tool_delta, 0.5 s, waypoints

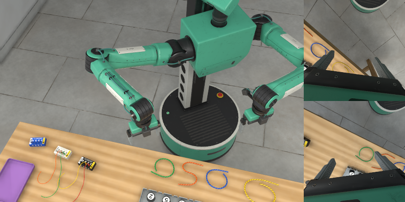R -70 1219 724, 0 100 0, 93 0 36, 110. L 400 1211 767, 0 100 0, 93 0 36, 110. Camera 1402, -3 80 60, 100 3 0

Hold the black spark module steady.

R500500553500500500500 L500499555500500500500
